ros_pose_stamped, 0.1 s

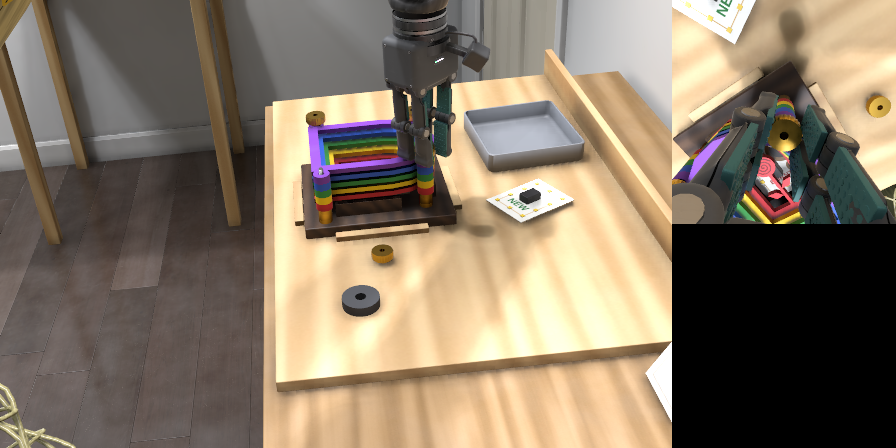R 759 -269 121, 0 -1 -100, -94 -33 0, 22. Camera 277 -1131 640, 32 78 -54, 90 -42 -8
pose: {position: {x: 0.7587, y: -0.2687, z: 0.1207}, orientation: {x: 0.816, y: -0.579, z: 0.004, w: 0.005}}
gripper: {position: 0.0223}

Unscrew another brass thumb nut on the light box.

pose: {position: {x: 0.7592, y: -0.2682, z: 0.1213}, orientation: {x: 0.934, y: -0.356, z: -0.004, w: 0.002}}
gripper: {position: 0.0126}
